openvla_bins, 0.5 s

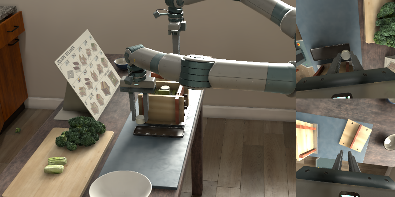R 129 -197 2246, 5 90 44, 20 -44 88, 20. L -31 74 1917, 5 90 44, -98 -5 21, 36. Base. Camera 976, -5 -90 -44

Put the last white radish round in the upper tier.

128 128 128 128 128 128 40 148 52 121 128 128 128 67 128 128 128
